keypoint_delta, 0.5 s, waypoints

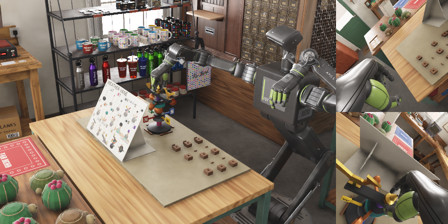R -48 761 1900, -3 100 -1, -88 -3 -47, 15, tips 15 27 124, 15 70 125, 7 44 70, -10 41 62, -21 40 56. L 457 653 1457, -1 100 1, 91 0 41, 21, tips 15 -22 124, 15 -72 126, 6 -43 74, -10 -40 66, -21 -39 59. Base. Camera 1008, 0 42 91, 100 0 0

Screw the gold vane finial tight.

R500500500487500493512501506t486510499i515490499m500500499r500500500l500500500 L500500499503500503495500500t500500500i500500500m500500500r500500500l500500500 B500500500
